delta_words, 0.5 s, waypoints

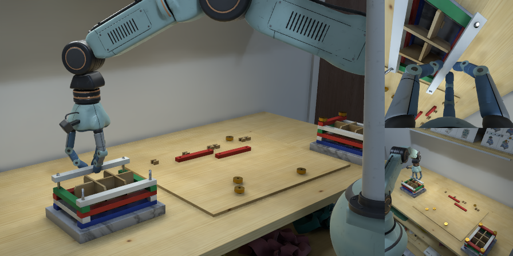R -228 408 1075, 3 100 -3, -65 4 76, 19, tips 0 -21 147, 13 10 145, -13 9 145. Base. Camera 514, 0 28 96, 100 -1 0

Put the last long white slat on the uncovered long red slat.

R down 13 close 14t500505498i498497499m502497499
